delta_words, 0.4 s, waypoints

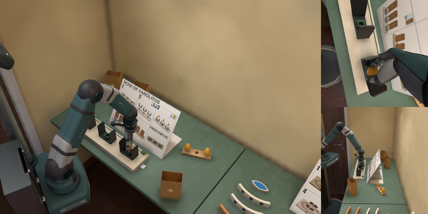R -144 1362 1062, -3 80 -60, 4 60 80, 34, tips 16 24 125, 24 71 126, 7 73 126. Base. Camera 1451, 2 70 71, 100 -2 0

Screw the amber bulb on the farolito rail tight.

R right 3 near 2 cw 46 close 17t501517495i499491498m499489497 B500500500
